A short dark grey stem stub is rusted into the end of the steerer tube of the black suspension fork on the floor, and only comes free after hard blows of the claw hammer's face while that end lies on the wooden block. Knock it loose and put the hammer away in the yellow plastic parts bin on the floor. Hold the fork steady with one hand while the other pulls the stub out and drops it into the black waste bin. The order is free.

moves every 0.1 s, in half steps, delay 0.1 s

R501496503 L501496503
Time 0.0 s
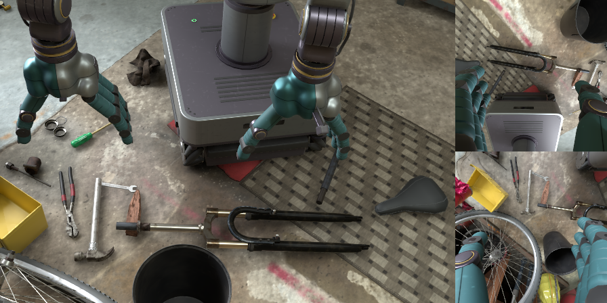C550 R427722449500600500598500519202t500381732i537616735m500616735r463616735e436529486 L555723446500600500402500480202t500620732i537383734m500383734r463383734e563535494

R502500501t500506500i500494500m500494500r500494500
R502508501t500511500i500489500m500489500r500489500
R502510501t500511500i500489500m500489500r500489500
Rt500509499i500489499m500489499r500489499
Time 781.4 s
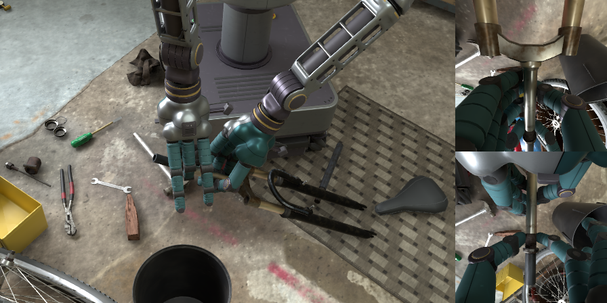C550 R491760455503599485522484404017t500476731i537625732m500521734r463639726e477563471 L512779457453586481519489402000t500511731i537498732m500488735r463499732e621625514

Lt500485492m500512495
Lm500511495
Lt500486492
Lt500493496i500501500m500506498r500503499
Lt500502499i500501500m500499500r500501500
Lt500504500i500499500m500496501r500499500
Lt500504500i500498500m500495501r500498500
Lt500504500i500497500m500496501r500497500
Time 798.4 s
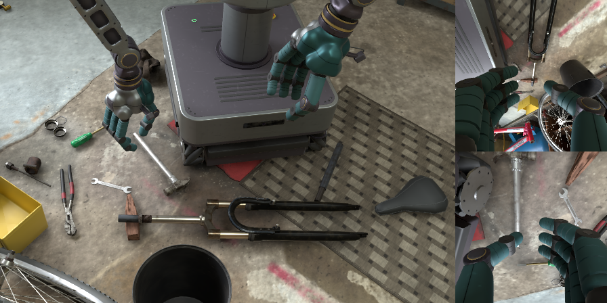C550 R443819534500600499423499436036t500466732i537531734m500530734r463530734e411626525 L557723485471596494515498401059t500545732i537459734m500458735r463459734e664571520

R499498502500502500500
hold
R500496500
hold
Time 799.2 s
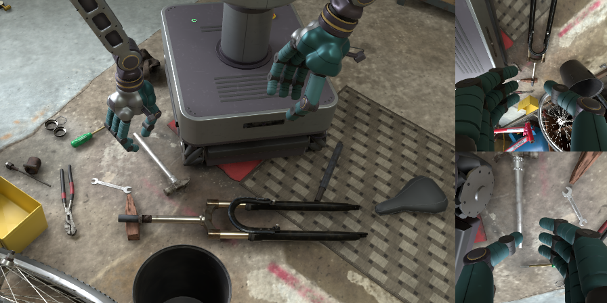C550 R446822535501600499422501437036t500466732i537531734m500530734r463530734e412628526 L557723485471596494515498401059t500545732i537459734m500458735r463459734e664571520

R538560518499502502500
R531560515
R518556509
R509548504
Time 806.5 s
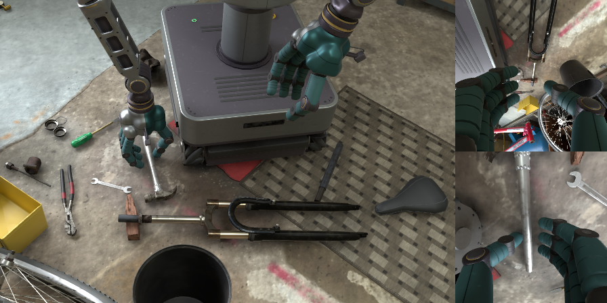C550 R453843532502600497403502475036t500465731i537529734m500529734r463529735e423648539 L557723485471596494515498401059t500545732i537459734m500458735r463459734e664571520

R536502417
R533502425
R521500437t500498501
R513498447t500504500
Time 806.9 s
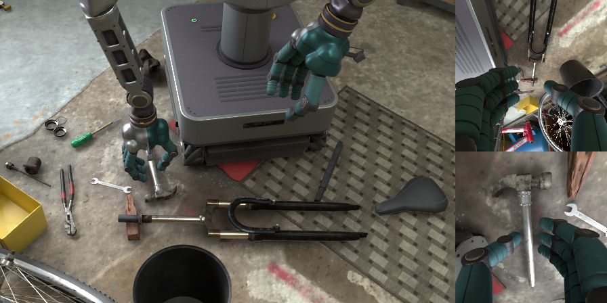C550 R458843516503600498403503478039t500462732i537529735m500529734r463529735e434647526 L557723485471596494515498401059t500545732i537459734m500458735r463459734e664571520

R507496457500500504500t500506500
R508496471
R502496484
Rt500503500
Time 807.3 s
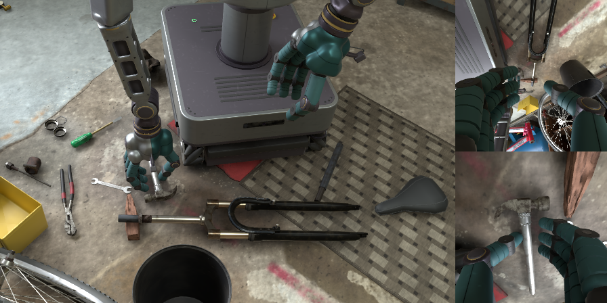C550 R460843507501600499402501478035t500466732i537529735m500529734r463529735e444646517 L557723485471596494515498401059t500545732i537459734m500458735r463459734e664571520

hold
hold
R507498494499492502500t500503499
R512500487499488502500
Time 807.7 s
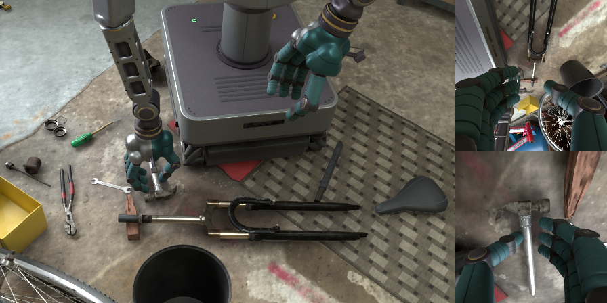C550 R461843507501600499402500478034t500467732i537529735m500529734r463529735e445646517 L557723485471596494515498401059t500545732i537459734m500458735r463459734e664571520

R511502489500490500500t500503499
R505502498t500501500
Rt500499500
R502498501
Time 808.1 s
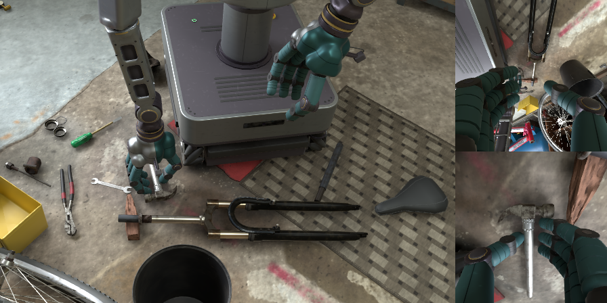C550 R462844505500600499404500472032t500469732i537529734m500529734r463529734e449647515 L557723484471596494515498401059t500545732i537459734m500458735r463459734e664571520

hold
Rt500504500i500495500m500496500r500495500
hold
Rm500496500
Rt500499500i500494500m500495500r500494500
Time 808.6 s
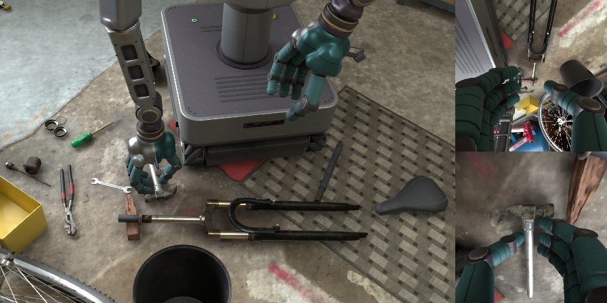C550 R462844505500600499404500472028t500470732i537527735m500526734r463526735e449646515 L557723485471596494515498401059t500545732i537459734m500458735r463459734e664571520

Rr500495500
Ri500494500m500496500r500495500
Ri500494500m500495500r500494500
Ri500494500
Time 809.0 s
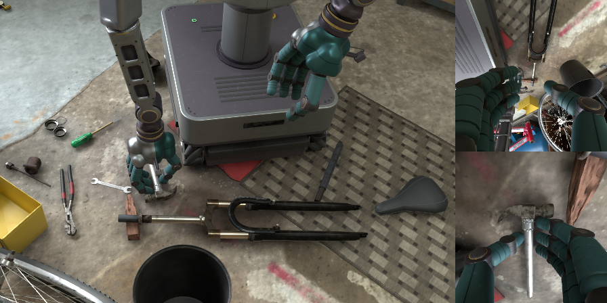C550 R462844505500600499404500472025t500468732i537522735m500522734r463523735e450646514 L557723485471596494515498401059t500545732i537459734m500458735r463459734e664571520

Ri500494499m500495500r500494499
Ri500493499m500495500r500493499
Ri500494499m500495500r500494499
Rt500501500i500499500m500499500r500499500
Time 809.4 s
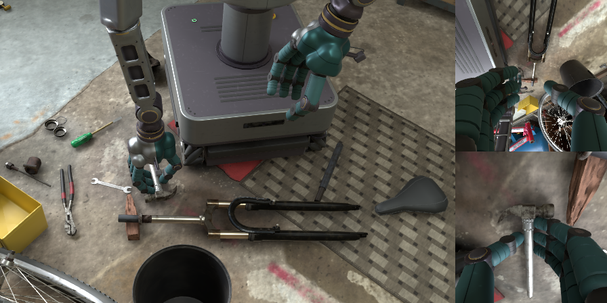C550 R462844505500600499404500472020t500468732i537516735m500517735r463517735e450646514 L557723485471596494515498401059t500545732i537459734m500458735r463459734e664571520

Rt500508498i500497499m500498499r500498499
Rt500515495i500494497m500495497r500494497
Rt500520493i500490496m500491496r500491496
Ri500490495
Ri500489495m500490496r500490496
Ri500489496
hold
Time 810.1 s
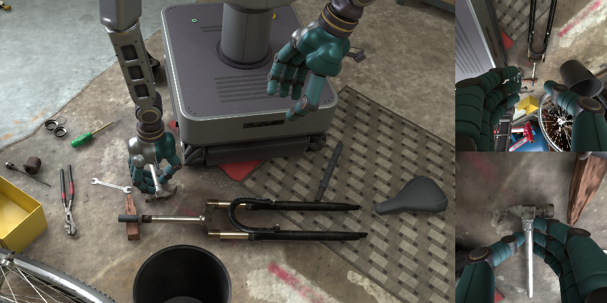C550 R462844505501600499404500472016t500471731i537515735m500515734r463516734e449647515 L557723485471596494515498401059t500545732i537459734m500458735r463459734e664571520

hold
Rt500509497i500495498m500495498r500495498
Rt500499500i500500499m500499500r500499500
Ri500501500m500501500r500501500
Rt500498500i500502500m500502500r500502500
Rt500498500i500502500m500502500r500503500
Rt500497500i500503500m500503500r500503500
Rt500496500i500504500m500504500r500504500
Rt500496500m500503500r500504500
Ri500503500m500501500
Rt500497500
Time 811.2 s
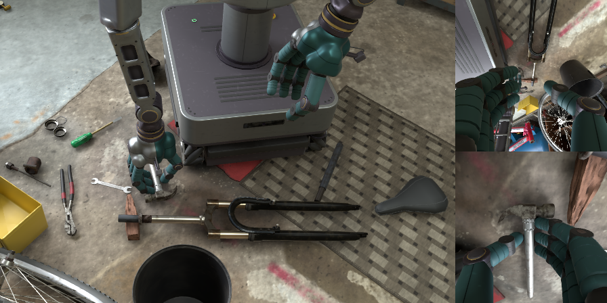C550 R462844505501600499404500472027t500466731i537520734m500521734r463521734e450647515 L557723485471596494515498401059t500545732i537459734m500458735r463459734e664571520

R500498500i500502500r500502500
R500502500
Rt500499500
R500502500i500507500m500507500r500506501
Rt500503501
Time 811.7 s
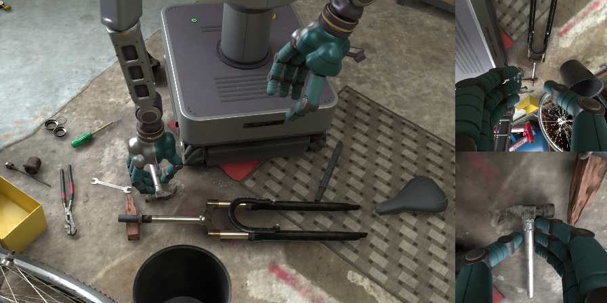C550 R462844505501600499404500472028t500465731i537521734m500520734r463522734e450647515 L557723485471596494515498401059t500545732i537459734m500458735r463459734e664571520

Rr500505501
Rt500503501i500503501
Rt500499501
Rt500501499i500499500m500499500r500501500
Rt500505499i500497500m500497500r500498500
Rt500512496i500494498m500494499r500495499
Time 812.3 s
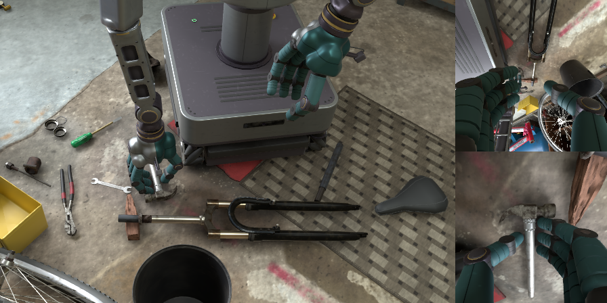C550 R463844505501600499404501472031t500467732i537526734m500526734r463525734e450647514 L557723485471596494515498401059t500545732i537459734m500458735r463459734e664571520

Rt500518494i500492498m500491498r500492498
Rt500516494i500492498m500491498r500492498
Rt500513495i500494498m500492498r500492498
Rt500512496
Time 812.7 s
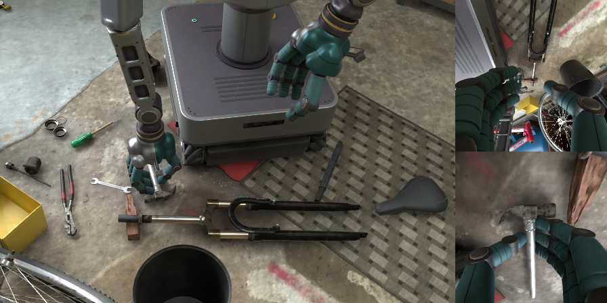C550 R462844505501600499404500472017t500475729i537520733m500521733r463521733e451647514 L557723485471596494515498401059t500545732i537459734m500458735r463459734e664571520

Ri500495498r500492498
Ri500495499
Rt500513496
Rr500491498
R500498500
R500494500i500493498m500493498
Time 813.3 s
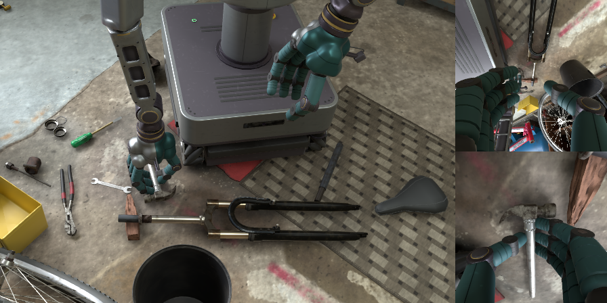C550 R462844505500600499404500472017t500476730i537520733m500520733r463521733e451647514 L557723485471596494515498401059t500545732i537459734m500458735r463459734e664571520

R500490500
R500486500
R498480499t500514495m500493498r500490497
R496472498
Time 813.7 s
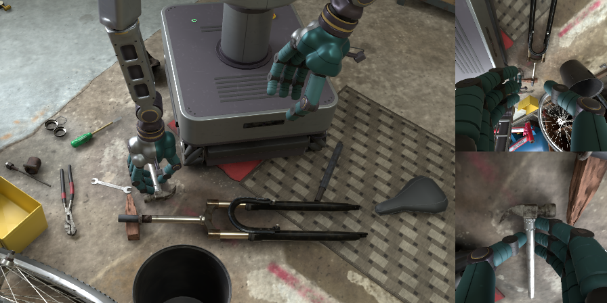C550 R462843505500600499404500472016t500475730i537519733m500520733r463520734e449646514 L557723485471596494515498401059t500545732i537459734m500458735r463459734e664571520

R494468500
R496468500t500507498i500495499m500495499e467478497
R497476501t500503500i500497500r500498500e477484499
R499486502t500503500i500497500m500496500r500498500e490492498
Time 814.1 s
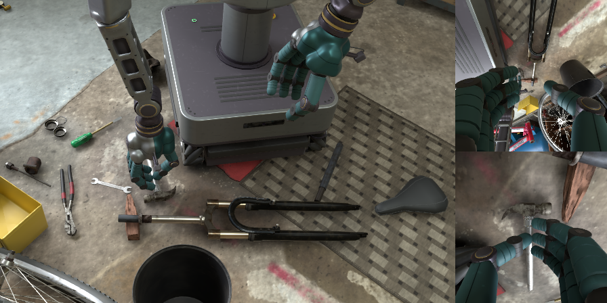C550 R461837505500600499404500472000t500488726i537512731m500513732r463511731e442642514 L557723485471596494515498401059t500545732i537459734m500458735r463459734e664571520

Rt500493506i500503504m500502503r500503504e504500495
Rt500494505i500502503m500501502r500502503
Rt500496505i500500503m500499502r500501503
R500496500t500501502i500496501m500496501r500496501
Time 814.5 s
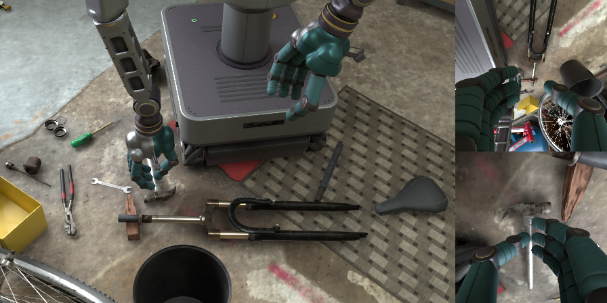C550 R461837505500600499404500472003t500483731i537514734m500514734r463513734e440641514 L557723485471596494515498401059t500545732i537459734m500458735r463459734e664571520

Rt500504500i500495500
R497496507t500494500i500508500m500508500r500509500
R493494523t500487500i500516500m500515500r500516500
R488494540t500483500i500516499m500516499r500520500
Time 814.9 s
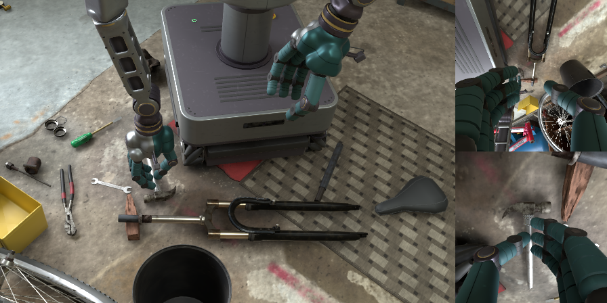C550 R461837506500600499404500472004t500482732i537514735m500515735r463514735e440641514 L557723485471596494515498401059t500545732i537459734m500458735r463459734e664571520

R484494554t500487500i500514500m500513500
R483496567
R480496574
R482496577
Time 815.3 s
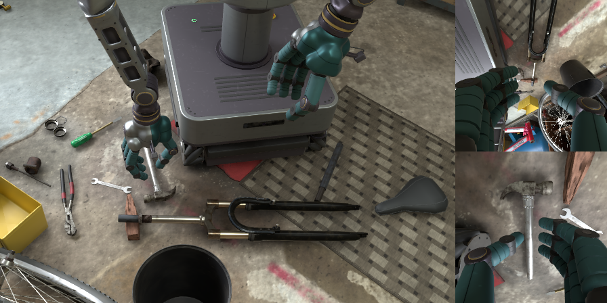C550 R458836517500600499404500472034t500467732i537530735m500530735r463530735e431641521 L557723485471596494515498401059t500545732i537459734m500458735r463459734e664571520

R481496579
R483498577
R483498573
R488498556
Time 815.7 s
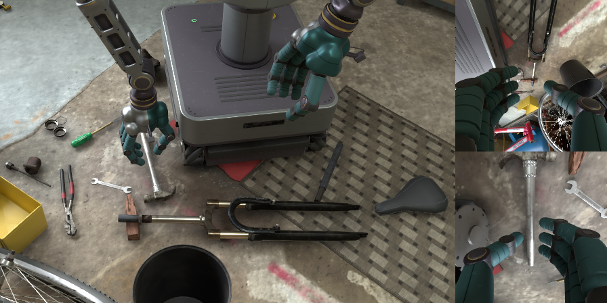C550 R454836533500600499404500472036t500467732i537531735m500531735r463531735e421643533 L557723485471596494515498401059t500545732i537459734m500458735r463459734e664571520

R493498527
hold
hold
hold
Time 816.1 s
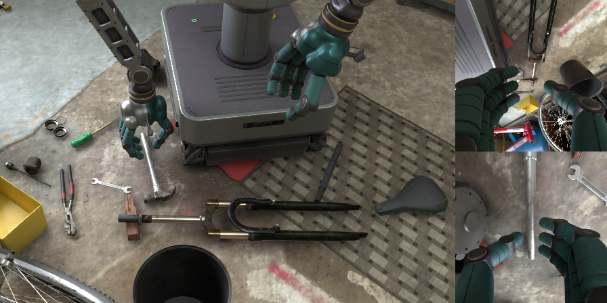C550 R452836538500600499404500472036t500467732i537531735m500531735r463531735e417644540 L557723485471596494515498401059t500545732i537459734m500458735r463459734e664571520

R497504514
R495514524
R495524522
R497526507
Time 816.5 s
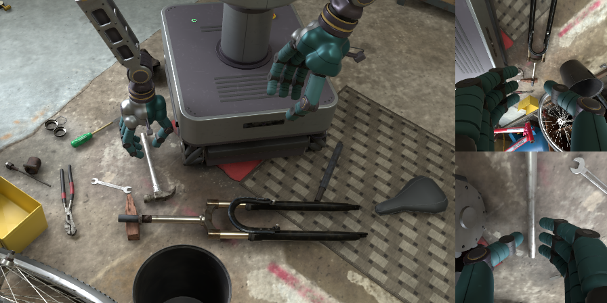C550 R452839541501600499404501472036t500467732i537531735m500531735r463531735e417645541 L557723485471596494515498401059t500545732i537459734m500458735r463459734e664571520

R499522502
R502516501
R498508499
Re503506510
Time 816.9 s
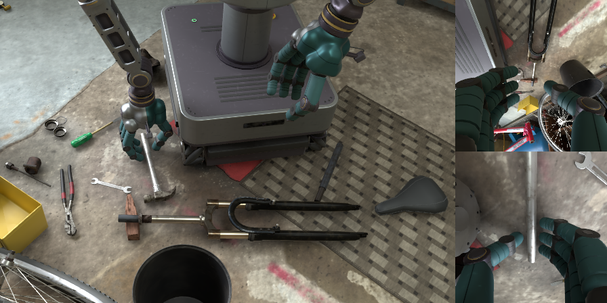C550 R452844542501600499404501472036t500467732i537531735m500531735r463531735e421649543 L557723485471596494515498401059t500545732i537459734m500458735r463459734e664571520

hold
Rt500503500i500497500m500497500r500497500
Rt500505500i500494500m500495500r500494500
Rt500505500m500495500
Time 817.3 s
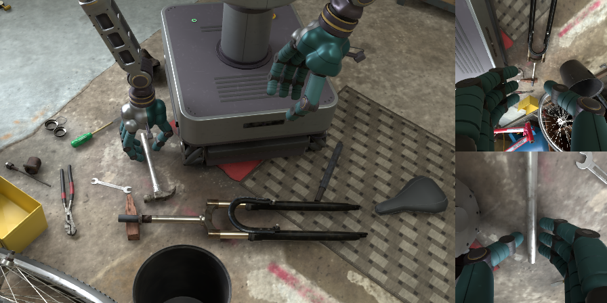C550 R452844542501600499404500472034t500468732i537530735m500530735r463529735e421650544 L557723485471596494515498401059t500545732i537459734m500458735r463459734e664571520

Rt500505500i500494500m500495500r500494500
Rt500505500i500494500m500495500r500494500
Rt500505500i500494500m500495500r500494500
Rt500505500i500494500m500495500r500500499
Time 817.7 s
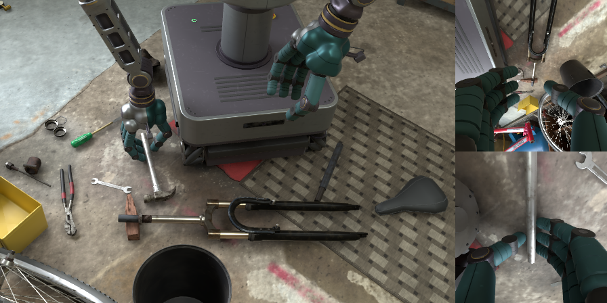C550 R452844542500600499404500472022t500474732i537523735m500523735r463523735e421650544 L557723485471596494515498401059t500545732i537459734m500458735r463459734e664571520

Rt500501500i500499500m500495500
Ri500498499m500499499r500498499
Rt500507497i500495498m500496498r500494499
Rt500515494i500491497m500493497r500490498
Rt500520492i500488496m500490497r500489497
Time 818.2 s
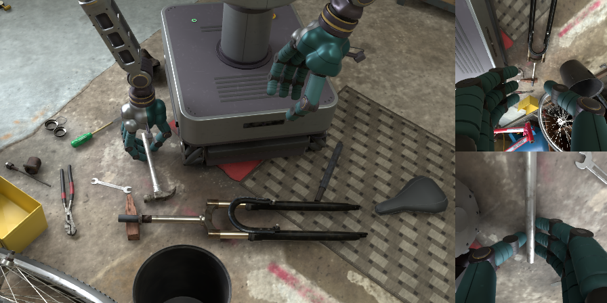C550 R452844542500600499404500472017t500475732i537521735m500521734r463520734e421650544 L557723485471596494515498401059t500545732i537459734m500458735r463459734e664571520

Rm500491497
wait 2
R493480497506494502500
R482466491513488505500
R469460481517482507500
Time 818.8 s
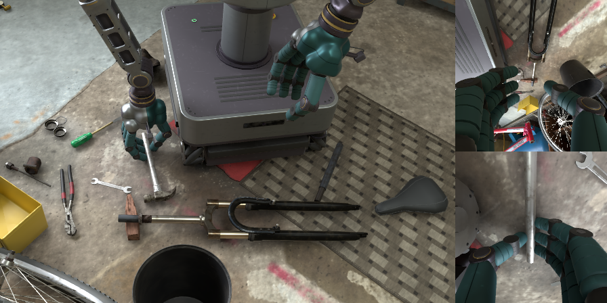C550 R451843542500600500404500471015t500476732i537520735m500520734r463519734e421649542 L557723485471596494515498401059t500545732i537459734m500458735r463459734e664571520

R462466476517476505500
R456472471514472503500
R453476468511470505500
R455478468508468506500
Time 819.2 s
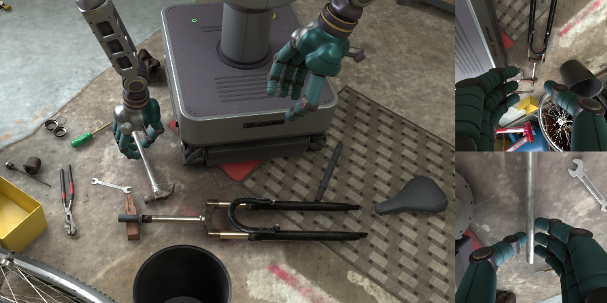C550 R444837538496599509410500457015t500477731i537520735m500520734r463519734e429641522 L557723484471596494515498401059t500545732i537459734m500458735r463459734e664571520

R460478466508468506500
R464482466508468506500
R468484463507468505500
R469486464504468506500
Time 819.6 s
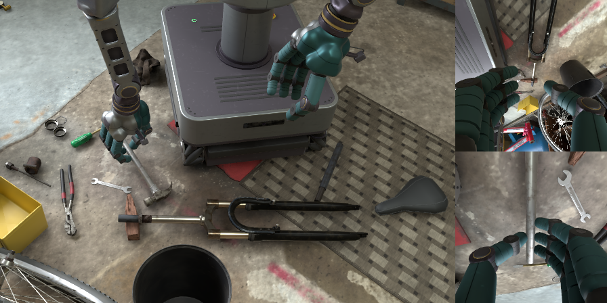C550 R436834531491599512421500439015t500477731i537520735m500520734r463519734e441637510 L557723485471596494515498401059t500545732i537459734m500458735r463459734e664571520

R470486462502468505500
R473488461502466505500
R475488460503466503500
R480490459503468503500
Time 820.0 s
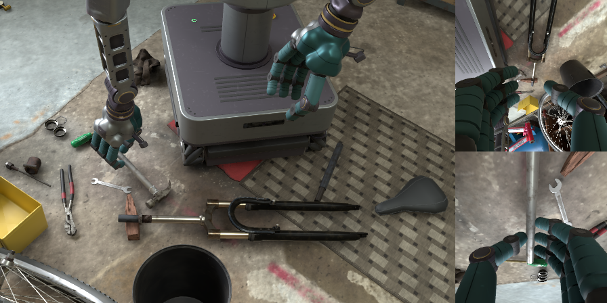C550 R429832523485598512436500423015t500477731i537521735m500520734r463518734e449636504 L557723485471596494515498401059t500545732i537459734m500458735r463459734e664571520

R484490459502468505500
R489490459502466505500
R491490458501466503500
R492492456501468503500
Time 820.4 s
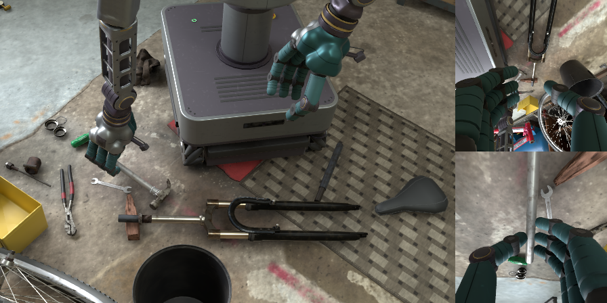C550 R426830514481598509455500411015t500477731i537521735m500520734r463518734e458635501 L557723485471596494515498401059t500545732i537459734m500458735r463459734e664571520

R493492454501468503500
R499492454501468503500
R502492453500466504500
R507494455499466502500
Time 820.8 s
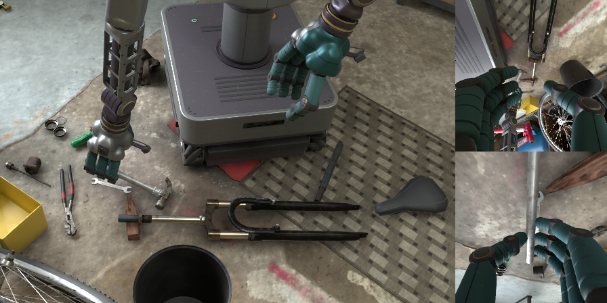C550 R424830504478597506476500403015t500477731i537521735m500520734r463518734e463635499 L557723485471596494515498401059t500545732i537459734m500458735r463459734e664571520

R510496454499468502500i500487495
R508496454499468502500
R511496453499468502500
R513494451500468500500
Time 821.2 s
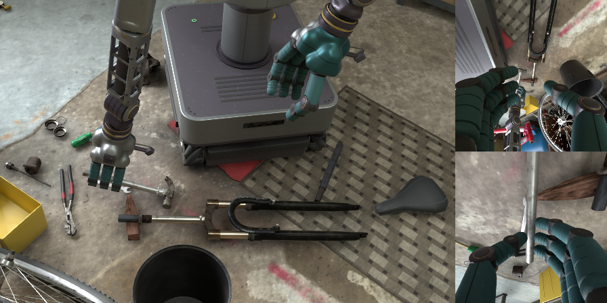C550 R426829495476597501498500400015t500477731i537521735m500520734r463518734e468636498 L557723485471596494515498401059t500545732i537459734m500458735r463459734e664571520

R515496452500468500500
R516496450500468500500
R517498453500468500500
R516500455499470497500
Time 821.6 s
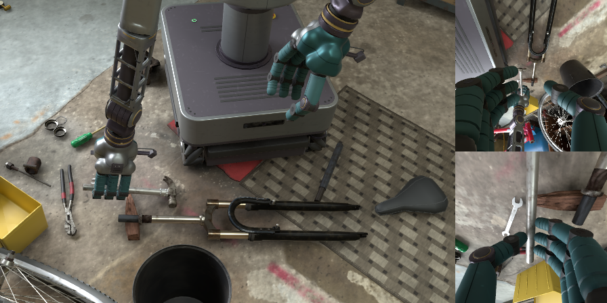C550 R428829484477597496520500402015t500477731i537520735m500520734r463518734e471636498 L557723485471596494515498401059t500545732i537459734m500458735r463459734e664571520

R515502459500472496500
R511504468500478496500
R507502477502484496500
R504500491
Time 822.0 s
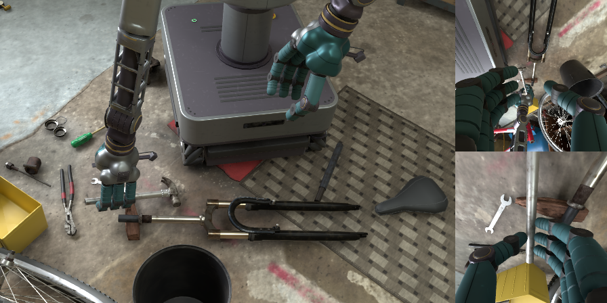C550 R431830475480598492538500408015t500477731i537520735m500520734r463518734e470637499 L557723485471596494515498401059t500545732i537459734m500458735r463459734e664571520

R502496496
hold
hold
hold
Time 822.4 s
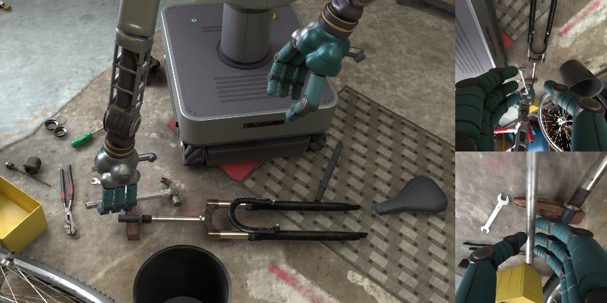C550 R432831474481598492541500409015t500477731i537521735m500520734r463518734e469638499 L557723485471596494515498401059t500545732i537459734m500458735r463459734e664571520

R500496500
R500500500501498498500
R498504499502498496500
R496506500502498496500
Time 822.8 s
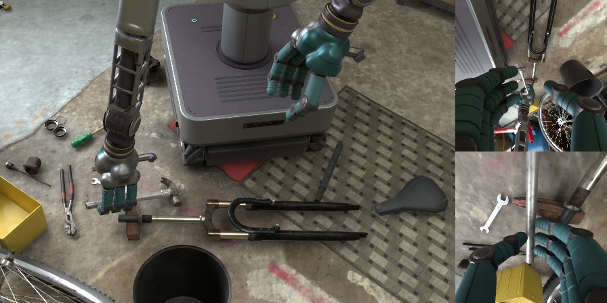C550 R432831474482598492541500409015t500477731i537520735m500520734r463518734e468638500 L557723485471596494515498401059t500545732i537459734m500458735r463459734e664571520

R496504500502500496500
R498502499502500496500
R498502499502498496500
R498502499502498496500
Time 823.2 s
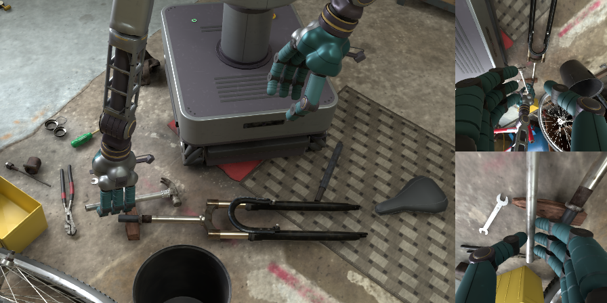C550 R431833474485599494541500409015t500477731i537520735m500520734r463518734e464640503 L557723485471596494515498401059t500545732i537459734m500458735r463459734e664571520

R497502501
R497502501499500497500
R500494500500500500500
R500494500t500518493m500492497r500491496
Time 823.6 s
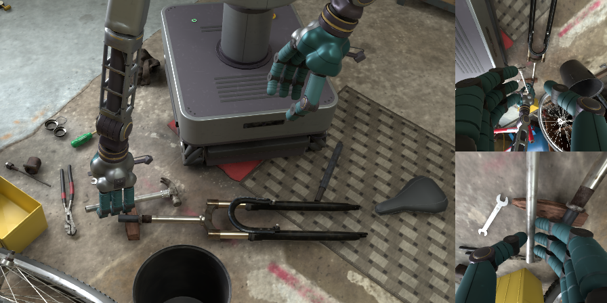C550 R431834473487599494541500409015t500477731i537520735m500520734r463518734e462642505 L557723485471596494515498401059t500545732i537459734m500458735r463459734e664571520

R500494500500498500500
hold
hold
hold
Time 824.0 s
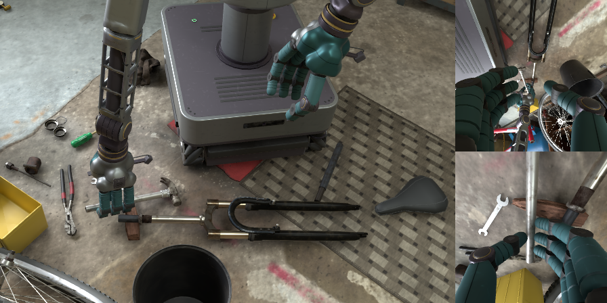C550 R431834474487599494541500409015t500477732i537520735m500519734r463518734e461641504 L557723485471596494515498401059t500545732i537459734m500458735r463459734e664571520

Rt500517493m500493497
R500496500501500498500t500508497i500494498m500497499r500496498
Rt500499500i500501500m500501500r500501500
hold
Rt500499500i500502500m500502500r500502500
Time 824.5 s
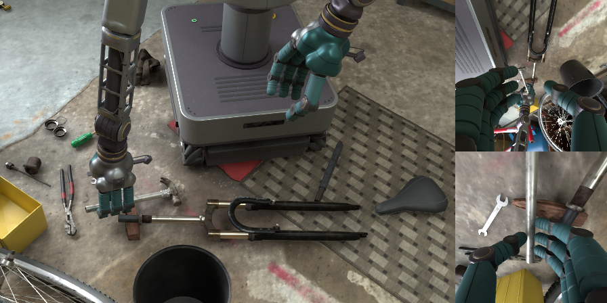C550 R431834473488599495541500409016t500476732i537521735m500520734r463519734e460642505 L557723485471596494515498401059t500545732i537459734m500458735r463459734e664571520

R500496500t500498500i500502500m500502500r500502500
Rt500497500i500503500m500503500r500503500
Rt500492500i500508500m500508500r500508500
Rt500492499r500508500
Rt500496500
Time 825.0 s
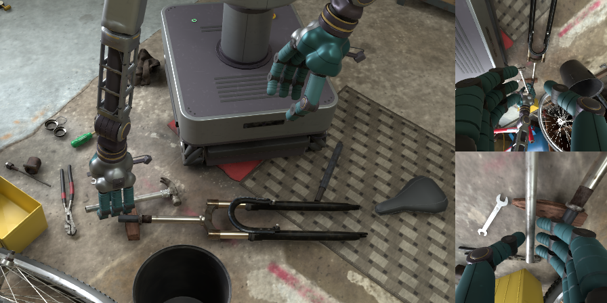C550 R431834473488599495541500409028t500470732i537526735m500526734r463525734e460642505 L557723485471596494515498401059t500545732i537459734m500458735r463459734e664571520

Rt500500501i500503500m500502500r500502501
R502482501t500499500i500506499m500505500r500503500
R506458502r500503500
R522446509i500503500
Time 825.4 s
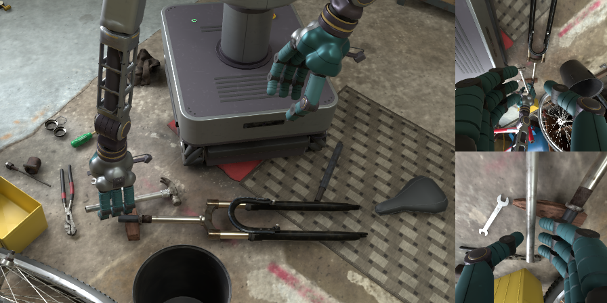C550 R431832473488599494541500409035t500467732i537531734m500531734r463530734e460640504 L557723485471596494515498401059t500545732i537459734m500458735r463459734e664571520

R546452521498500499500m500501500
R573476534t500499500i500499500m500499500
R589498541498502499500i500499500
R598512546i500499500
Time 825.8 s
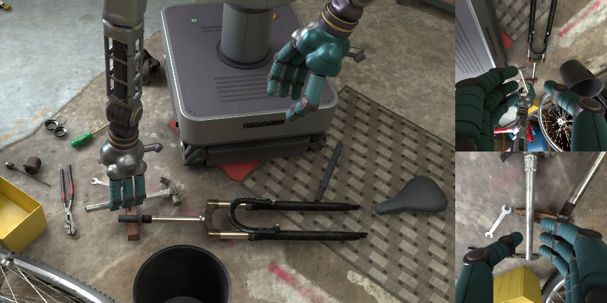C550 R442825478488599492541498409038t500466732i537533734m500532734r463532734e461629494 L557723485471596494515498401059t500545732i537459734m500458735r463459734e664571520

R596514546497502501500
R585514539
R571518533
R553520524
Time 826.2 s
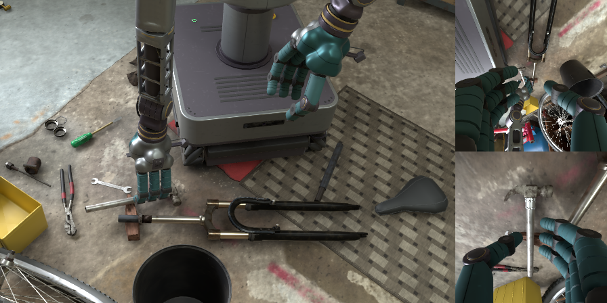C550 R459829486487599490540496408038t500466732i537532734m500532734r463532734e475631493 L557723485471596494515498401059t500545732i537459734m500458735r463459734e664571520

R539520516
R522512509
hold
hold
